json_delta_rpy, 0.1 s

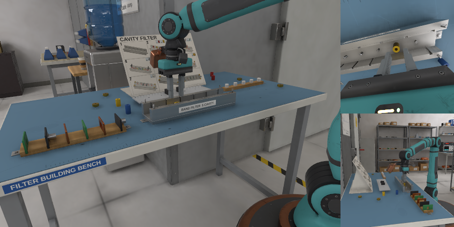R 349 426 76, 0 0 -100, -35 94 0, 31. Camera -412 554 295, 93 -13 -36, -15 -99 -4

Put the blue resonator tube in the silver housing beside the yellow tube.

{"arm": {"position": {"x": 5.0, "y": 18.5, "z": 5.2}}}
